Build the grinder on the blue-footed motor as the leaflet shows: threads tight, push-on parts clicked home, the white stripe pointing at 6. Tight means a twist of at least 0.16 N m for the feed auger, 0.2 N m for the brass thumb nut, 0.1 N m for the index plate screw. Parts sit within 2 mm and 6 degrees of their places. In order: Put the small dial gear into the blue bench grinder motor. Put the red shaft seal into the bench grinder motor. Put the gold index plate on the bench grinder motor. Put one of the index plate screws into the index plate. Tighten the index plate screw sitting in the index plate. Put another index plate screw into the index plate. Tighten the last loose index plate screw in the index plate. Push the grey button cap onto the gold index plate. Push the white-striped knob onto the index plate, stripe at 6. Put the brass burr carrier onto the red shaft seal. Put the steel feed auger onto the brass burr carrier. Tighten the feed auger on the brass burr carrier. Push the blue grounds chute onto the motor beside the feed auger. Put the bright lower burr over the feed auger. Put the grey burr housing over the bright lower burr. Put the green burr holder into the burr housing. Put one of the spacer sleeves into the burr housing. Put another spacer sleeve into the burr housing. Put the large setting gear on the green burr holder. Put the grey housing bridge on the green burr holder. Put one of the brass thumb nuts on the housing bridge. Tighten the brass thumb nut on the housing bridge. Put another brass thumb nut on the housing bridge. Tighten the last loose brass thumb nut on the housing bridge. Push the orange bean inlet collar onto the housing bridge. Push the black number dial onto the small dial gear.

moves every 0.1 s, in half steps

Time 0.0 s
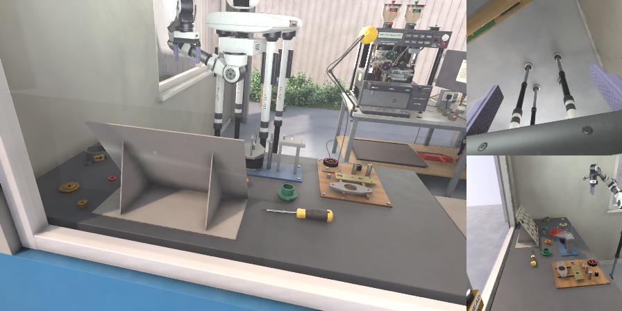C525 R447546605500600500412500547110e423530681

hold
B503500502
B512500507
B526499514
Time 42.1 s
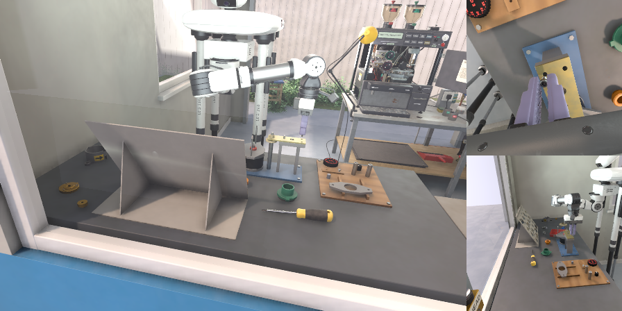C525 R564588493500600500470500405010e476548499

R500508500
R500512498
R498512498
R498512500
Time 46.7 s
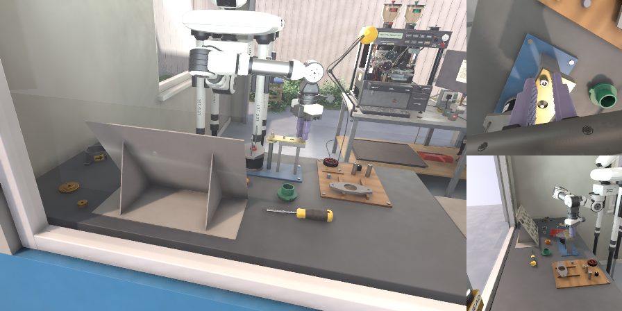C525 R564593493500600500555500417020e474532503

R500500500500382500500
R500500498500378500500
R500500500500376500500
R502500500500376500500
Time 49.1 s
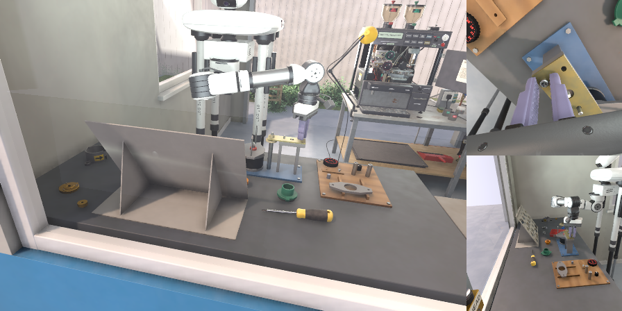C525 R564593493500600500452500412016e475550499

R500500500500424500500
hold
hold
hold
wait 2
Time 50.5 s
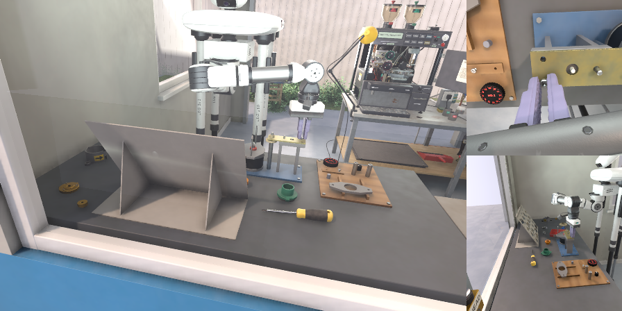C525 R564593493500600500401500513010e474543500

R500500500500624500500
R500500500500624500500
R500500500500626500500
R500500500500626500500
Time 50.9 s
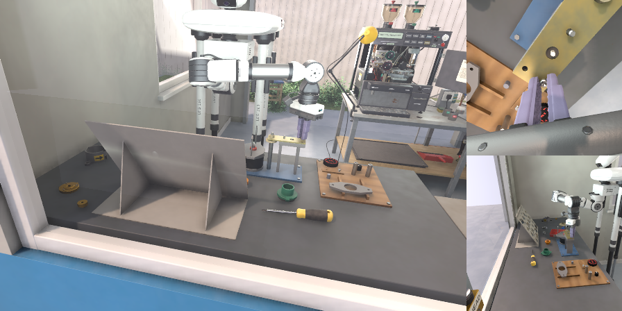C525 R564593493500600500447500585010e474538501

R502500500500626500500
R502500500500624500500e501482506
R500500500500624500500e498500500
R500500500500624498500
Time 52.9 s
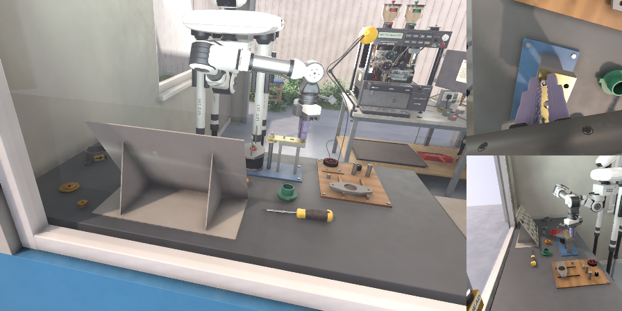C525 R564593493500600500526500403010e475527505

R500500500500470500506
R500500500500434500500
R500500500500400500500e495538487
R500500500500382500500
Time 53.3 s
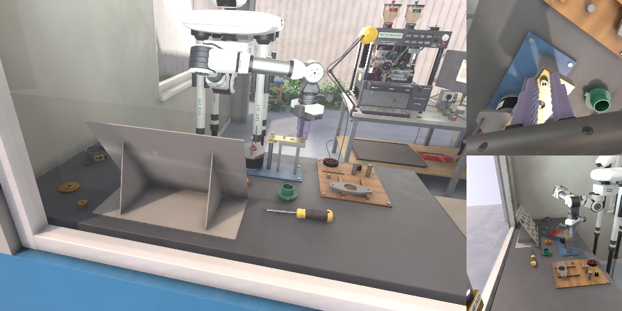C525 R564593493500600500564500423016e474531504

R500500500500378500500
R500500500500376500500
R500500500500376500500
R500502500500378500500
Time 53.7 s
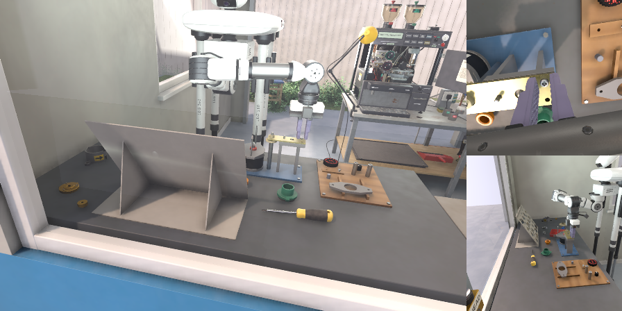C525 R564593493500600500599500488016e474539501

R500500500500378500500
R500500500500378500500
R500500500500378500500e502532491
R500500500500378500500
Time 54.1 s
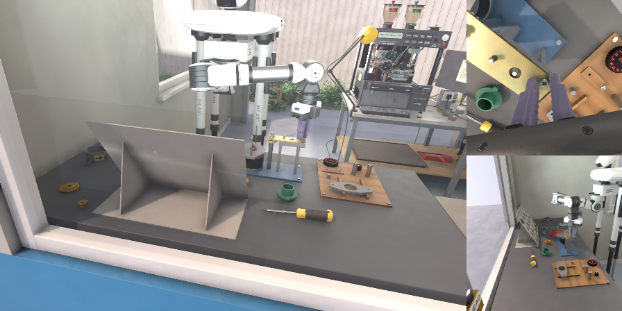C525 R564593493500600500566500575016e475544500

R500502500500376500500
R500502500500376500500
R500500500500378500500
R500500500500378498500e500492502
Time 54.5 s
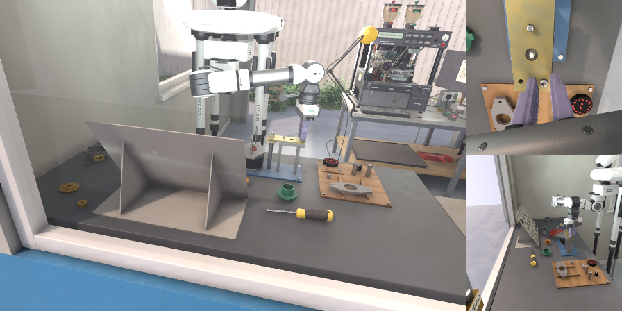C525 R564593493500600500486500599016e475549499

R500500500500378500500
R500500500500378500500
R500500500500376500500e502512498
R500500498500376500500e498488502
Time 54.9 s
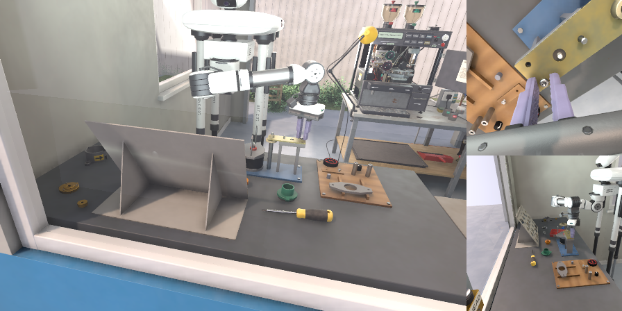C525 R564593493500600500415500553016e475549499

R500498500500378500500
R500500500500378500500
R500502500500378500500e500512498
R500500500500378500500e496488503
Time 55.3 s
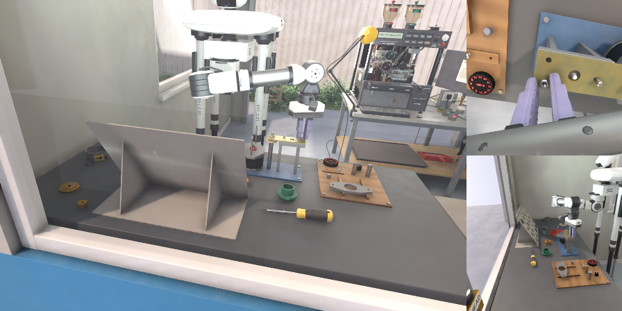C525 R564593493500600500405500470016e475549499

R500498500500376500484
R500500500500376500500
R500502500500386500500
R500500500500426500500
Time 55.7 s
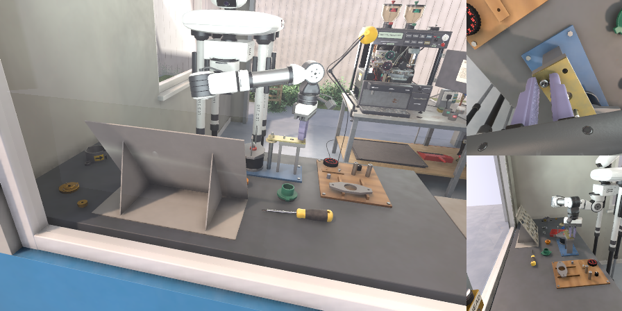C525 R564593493500600500459500409010e475550499

R500500500500470500500
hold
R500500500500500500500
hold
hold
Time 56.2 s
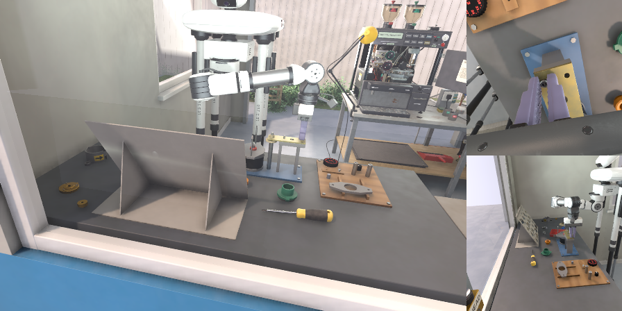C525 R564593493500600500472500404010e475551498

R500500500500548500500
R500500500500598500500
R500500500500624500500
R500500500500624500500
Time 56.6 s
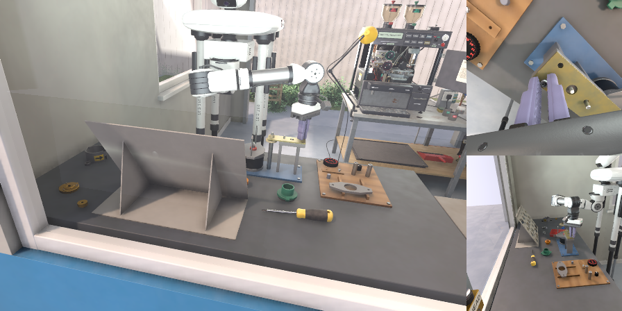C525 R564593493500600500419500441010e475548499

R500498500500624500500
R500498500500626500500
R500498500500626500500
R500498500500626500500
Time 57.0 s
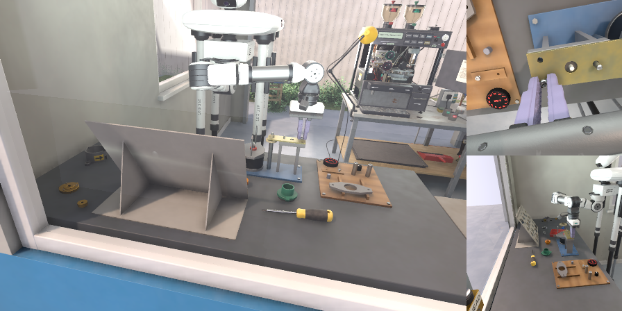C525 R564593493500600500403500525010e474542500

R500498500500624500500
R500498500500624500500
R500498500500624500500
R502498500500626500500
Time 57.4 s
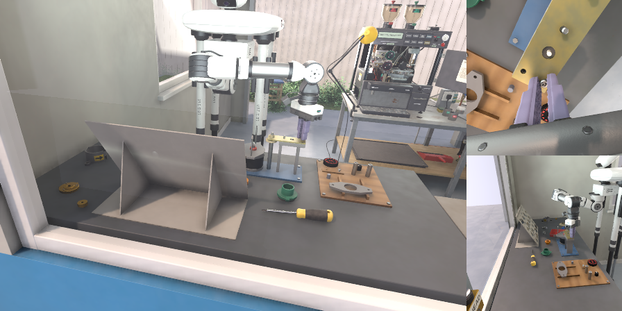C525 R564593493500600500457500590010e474536502

R502498500500626500500e500492502
R502498500500626500500
R500498500500624500500e500500500
R502498500500624500500e500506498
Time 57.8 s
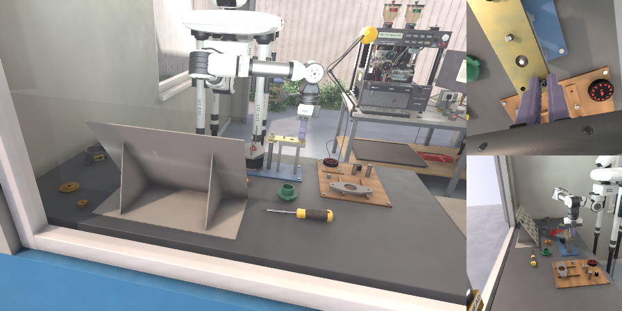C525 R564593493500600500533500595010e474534503

R502498500500624500500
R502498500500620500500e500500500
R502498500500594498500e498508498
R500498500500564498500
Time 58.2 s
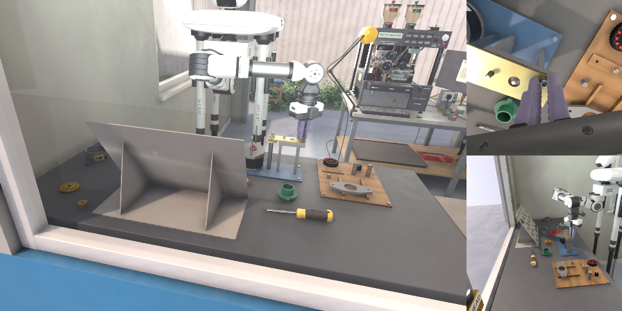C525 R564593493500600500593500538010e474535503

R500498500500546500500
R502498500500540500500
R502498500500540500500
R500498500500546500500e500498500
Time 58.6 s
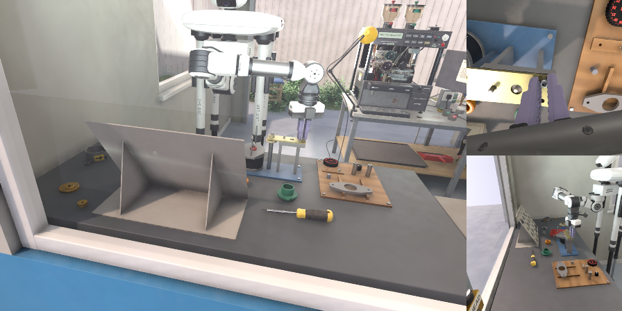C525 R564593493500600500600500509010e474533503

R500498500500574500500e499514494
R500498500500604500500
R500498500500620500500e500508498
R500498500500624500500e500502500
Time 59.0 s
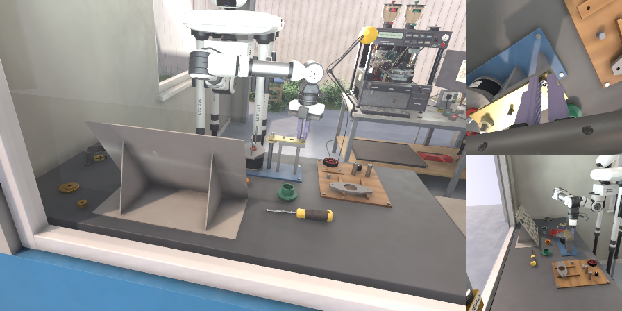C525 R564593493500600500581500441010e474534503

R500498500500626500500
R500498500500618500500
R500498500500576500500
R500498500500530500500
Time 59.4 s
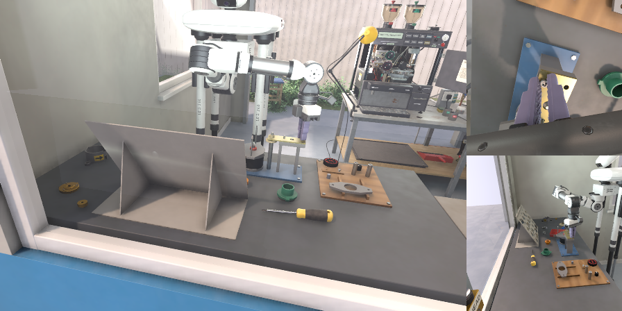C525 R564593493500600500527500404010e474530504

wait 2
R500498500500500500500
hold
R500498500500494500510
R500498500500482500506
R500498500500454500500e499520492
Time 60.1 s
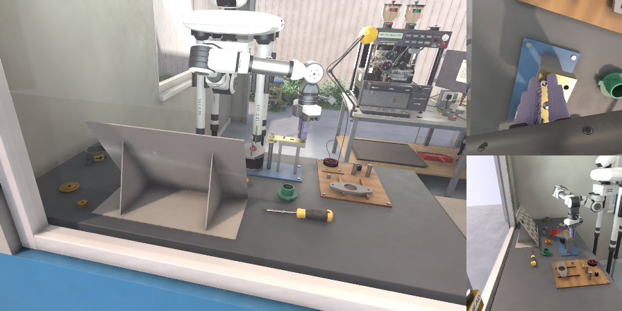C525 R564593493500600500531500405010e474530504

R500498500500416500500
R500500500500390500500
R500502500500380500500
R500500500498376500500
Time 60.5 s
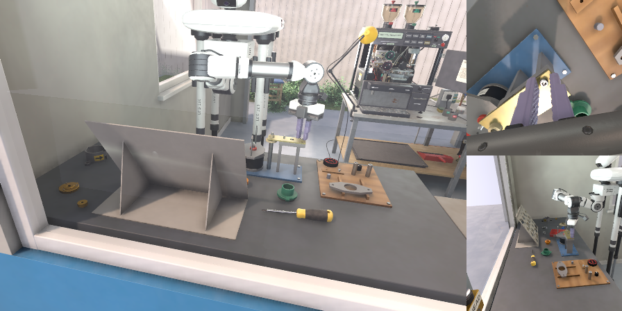C525 R564593493500600500584500447016e474536502

R500500500498376500500
R500500500500378500500e500536490
R500500500500378500500
R500502500500376500500
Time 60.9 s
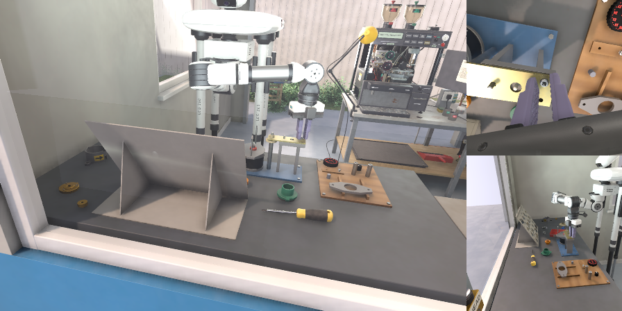C525 R564593493500600500595500530016e474543500

R500500500500376500500
R500500500500378500500
R500500500500378500500
R500500500498378500500
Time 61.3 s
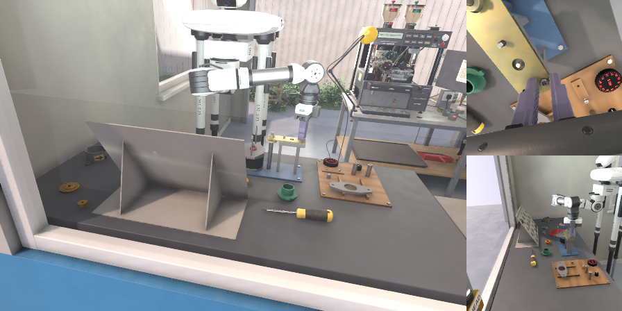C525 R564593493500600500548500587016e475547499

R500500500498376500500e502502500
R500500500500376500500e498498500
R500498500500378500500
R500500500500378500500
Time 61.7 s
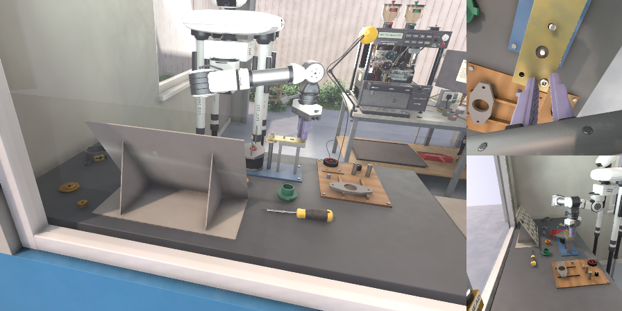C525 R564593493500600500455500589016e475548499

R500500500500378500500e498500500
R500500500500376500500e496488503
R500498500500376500500
R500500500500378500500
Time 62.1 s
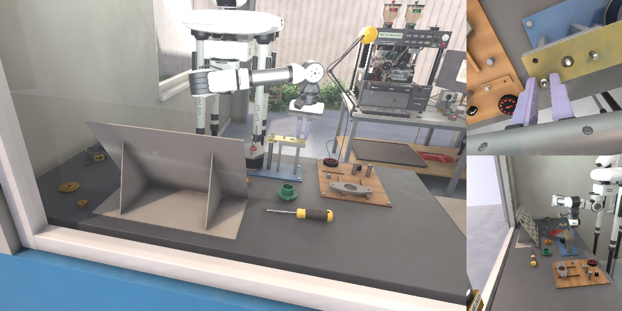C525 R564593493500600500403500523016e475548499

R500500500500378500500e498500500
R500500500500378500500e496488503
R500498500500376500500
R500500500500376500484
